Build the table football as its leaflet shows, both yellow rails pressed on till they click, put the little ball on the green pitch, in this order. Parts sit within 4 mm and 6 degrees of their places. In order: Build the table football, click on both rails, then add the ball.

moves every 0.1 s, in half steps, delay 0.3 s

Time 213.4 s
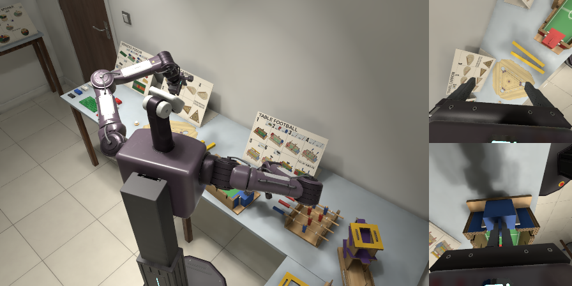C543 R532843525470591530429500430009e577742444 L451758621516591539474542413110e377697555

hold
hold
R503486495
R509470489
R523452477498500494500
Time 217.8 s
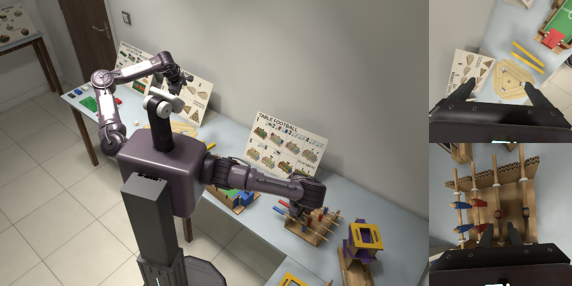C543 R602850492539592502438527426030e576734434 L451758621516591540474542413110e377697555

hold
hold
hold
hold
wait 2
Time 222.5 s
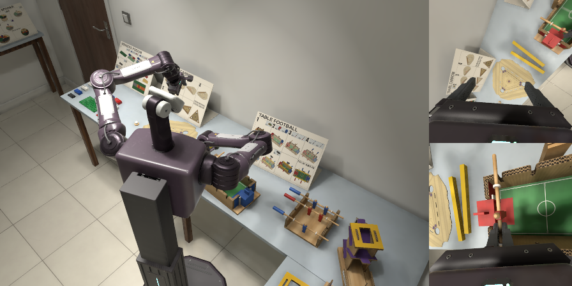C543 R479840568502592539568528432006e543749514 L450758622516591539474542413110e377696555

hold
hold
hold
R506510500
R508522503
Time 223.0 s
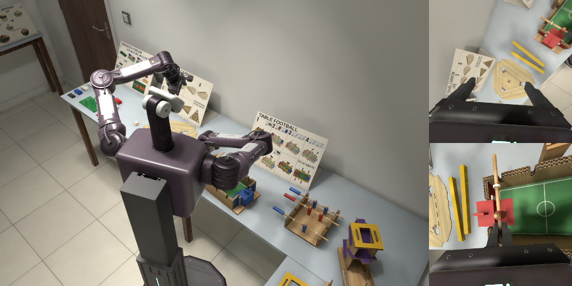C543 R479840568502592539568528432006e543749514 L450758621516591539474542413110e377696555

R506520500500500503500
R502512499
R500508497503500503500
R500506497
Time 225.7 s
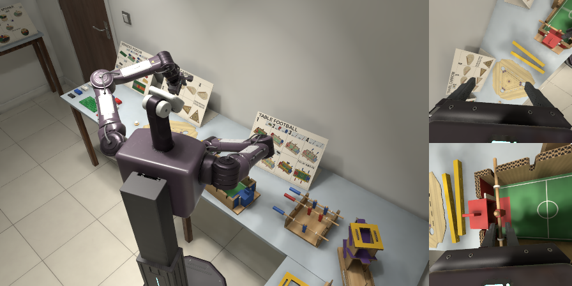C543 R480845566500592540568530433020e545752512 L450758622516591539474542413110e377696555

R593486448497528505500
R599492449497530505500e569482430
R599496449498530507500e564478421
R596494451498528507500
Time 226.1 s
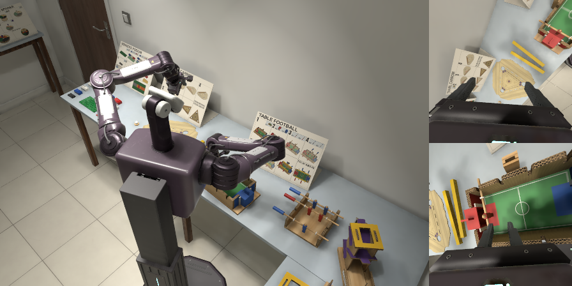C543 R493834555504592539555531423030e556747505 L450758621516591539474542413110e376696555

R594494450498528504500
R596496448498530501500
R599496449497532500500
R597494450497532500500
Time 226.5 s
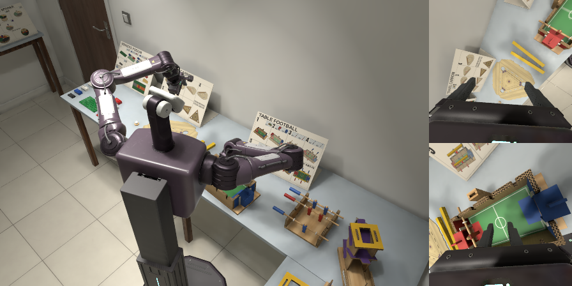C543 R514833544508593537535532412030e570743486 L451758621516591539474542413110e377696555

R596494451499530498500
R597494450500530497500
R597492450500532497500
R596494448499532498500
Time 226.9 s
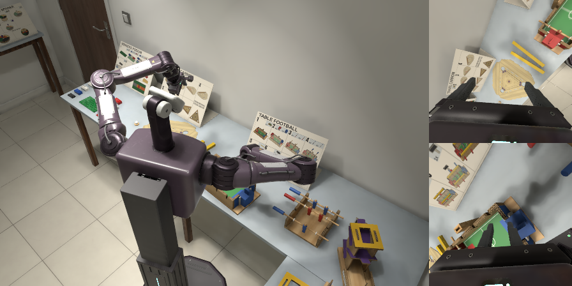C543 R536832533516593532513531406030e577739466 L451758621516591539474542413110e377696555

R596494448499530498500
R597494450500530497500
R596494448500532497500
R596492448499532496500
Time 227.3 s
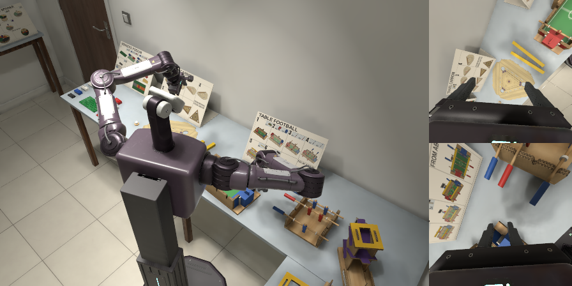C543 R558831522524593527490530405030e578735447 L451758621516591539474542413110e377696555

R594492450498532494500
R596492448498534494500
R594494447495534494500
R593496448495532494500
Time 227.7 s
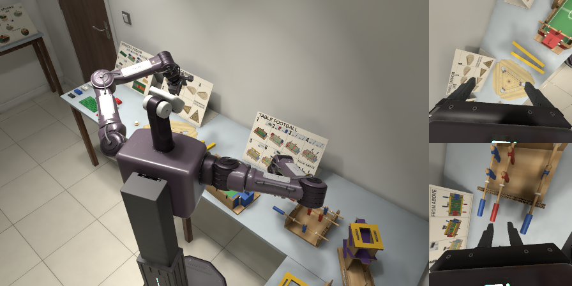C543 R580830511532593520468530410030e576731433 L451758621516591540474542413110e377696555

R584508456496530495500
R572522464496528498500
R547526481499520498500
R520522493499510498500
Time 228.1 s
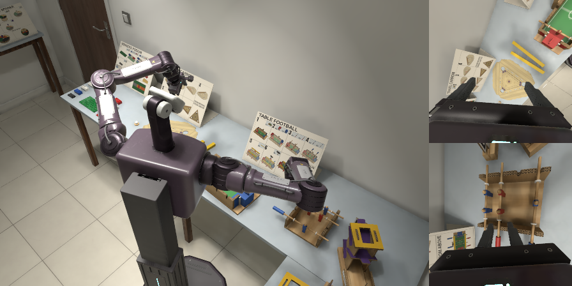C543 R601830500539592508448529420030e575729428 L451758621516591539474542413110e377696555

R506512498
hold
hold
hold
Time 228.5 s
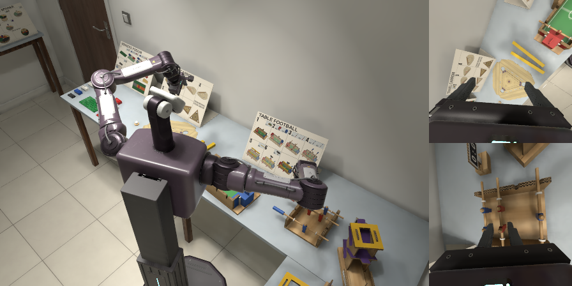C543 R610835496540592501438528427030e576730431 L451758621516591539474542413110e377696555

hold
R499498498
R496498498
hold
hold
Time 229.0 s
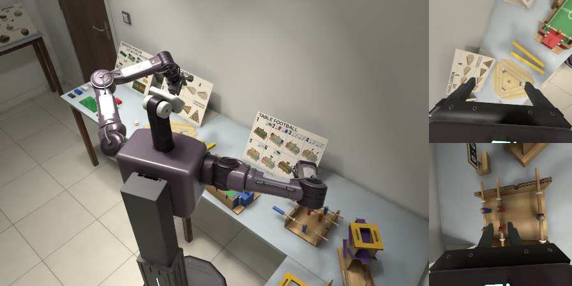C543 R610835496540592501438528427030e576730432 L451758621516591540474542413110e377696555

hold
R501510502
R507524502
R513536502
R514544501
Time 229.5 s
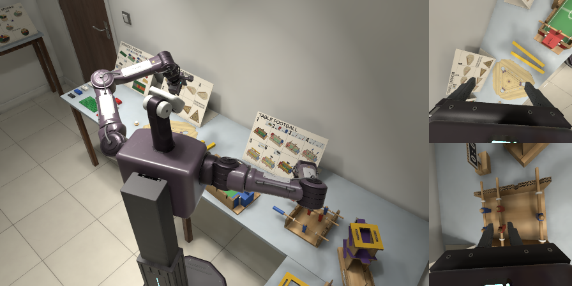C543 R610835496540592501438528427030e576730432 L451758621516591539474542413110e377696555

R513538499
R510528499
R507520499
R506512498502500499500
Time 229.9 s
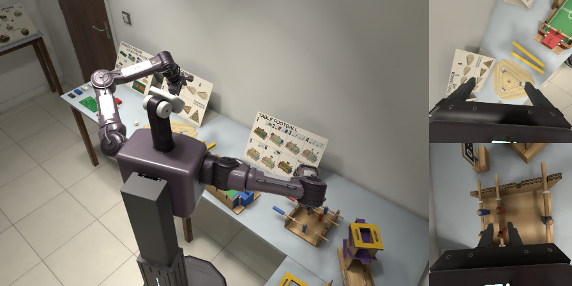C543 R613843496540592501438528427030e577733436 L451758621516591539474542413110e377696555

R502506499
hold
hold
R497496500500500500470
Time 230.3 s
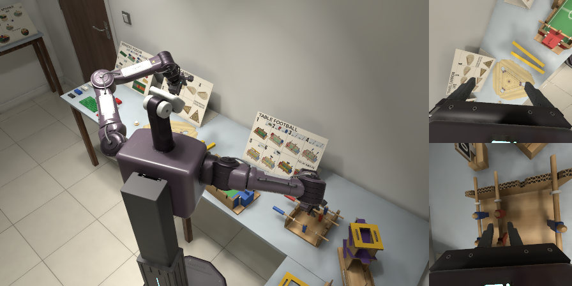C543 R615849496540592502438528427030e577735439 L451758621516591540474542413110e377696555

hold
hold
hold
hold
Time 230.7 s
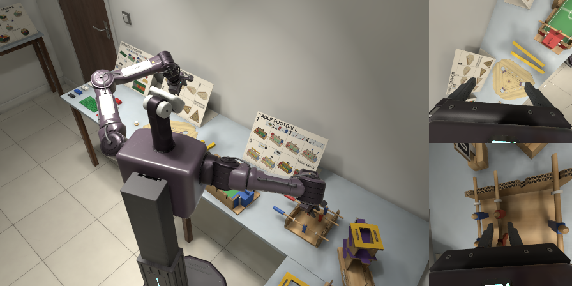C543 R615849497540591502438529427030e577735439 L451758621516591540474542413110e377696555

hold
hold
hold
hold
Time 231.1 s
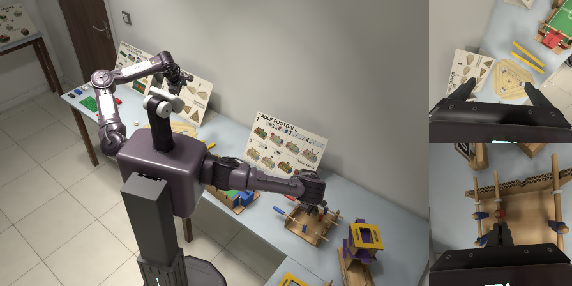C543 R615849497540592502438529427006e577735439 L451758621516591539474542413110e377696555

hold
R497484497
R497470497
R499460498
R496452501500498500500
R488436511500488500500
R475424520500476500500
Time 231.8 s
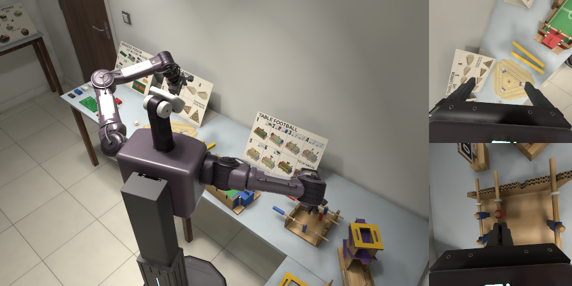C543 R615846497540592502438529427006e577734437 L451758621516591539474542413110e377696555

R452436539500470500500
R430458556500466500500
R417480567500464500500
R414494569500466500500
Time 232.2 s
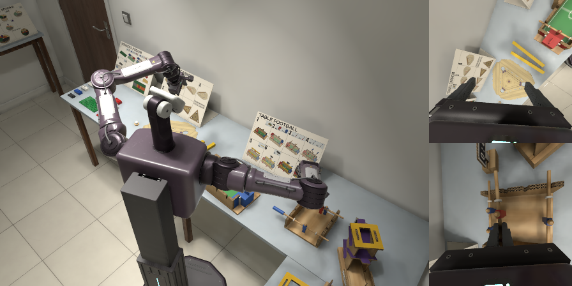C543 R613833499540592506446529421006e576730431 L451758621516591539474542413110e377696555

R412500566500466500500
R409498560500464500500
R405498556501464502500
R401498551501466502500e506512550
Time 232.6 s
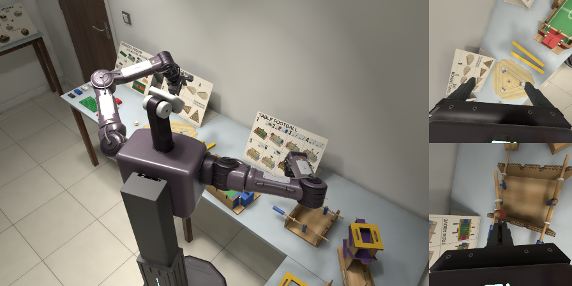C543 R596827513537592516468528410006e577731434 L451758621516591539474542413110e377696555

R400498547500466500500
R399496545502464499500
R397500540500466500500
R395498535500466500500
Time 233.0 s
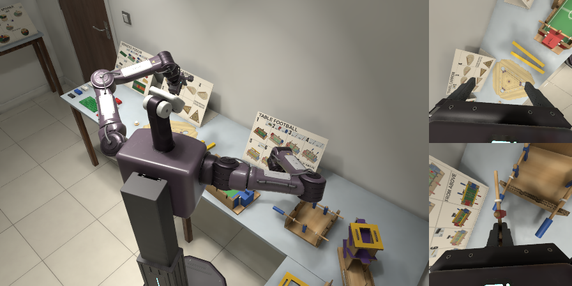C543 R576828526531592525493528404006e578734443 L451758621516591540474542413110e377696555

R394498531500464500500
R395498528500464500500e491518566
R393498527501466502500e486512573
R393498527501466502500e482516574
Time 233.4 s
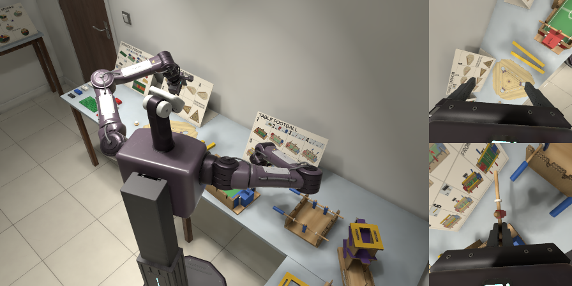C543 R553827536524591533520529406006e578738455 L451758621516591539474542413110e377696555

R392504525500466500500e476524576
R398512523500466500500
R418534518500466500500
R442556513500470500500
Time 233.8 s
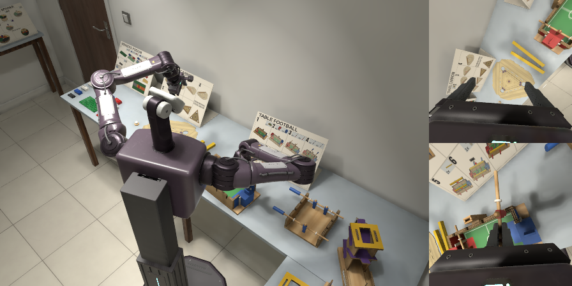C543 R530827542514591538544529415006e576742470 L451758621516591540474542413110e377697555

R470550505501480502500
R490534498501490502500
R500518497
R502504499
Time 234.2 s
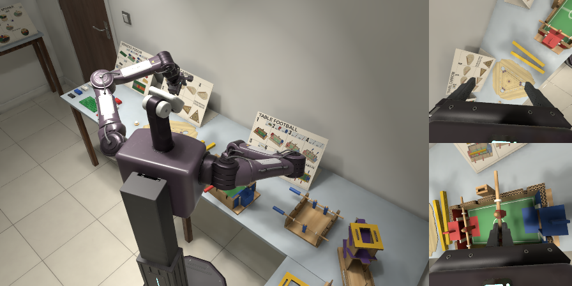C543 R512835547505592540564528428006e571748482 L450758622516591539474542413110e377697555

hold
hold
R499504498
R499512498497500500500
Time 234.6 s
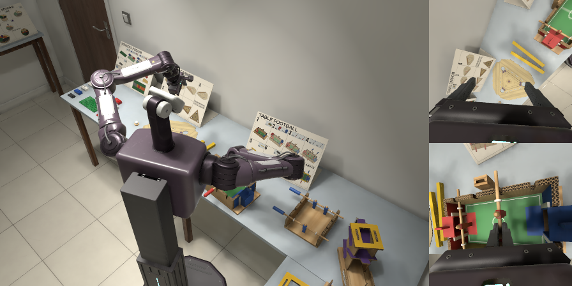C543 R510840547502591540567529431006e570750481 L451758621516591540474542413110e377697555

R499512498
R499508498
R499508498
R500508497
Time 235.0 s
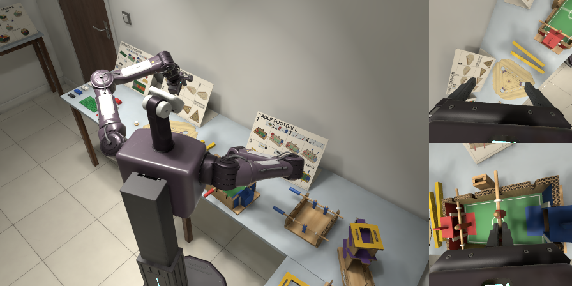C543 R510841547502592540567528431006e570751481 L451758621516591539474542413110e377697555

R500508497
R500510497
R499516498
R499520498
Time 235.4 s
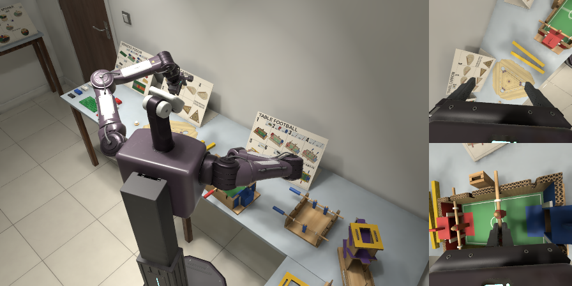C543 R510844547502592539567528431006e570752482 L451758621516591539474542413110e377697555

R499516498
R500510497
R500504497
hold
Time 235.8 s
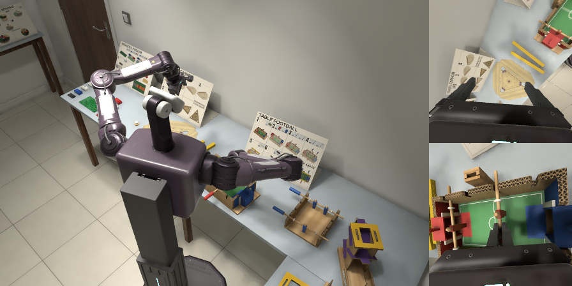C543 R510847547502592539567528431006e569753482 L451758621516591539474542413110e377697555

hold
hold
R499500498500500500514
hold
hold
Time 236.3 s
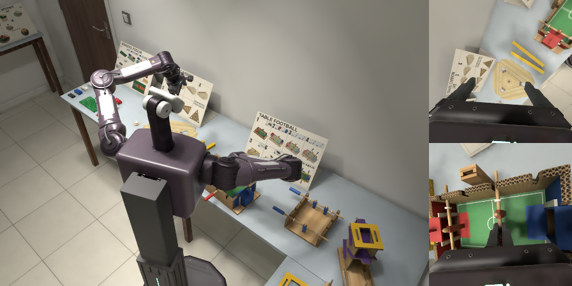C543 R510849547502592539567528431006e569754482 L451758621516591539474542413110e377697555

hold
hold
hold
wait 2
R501484492
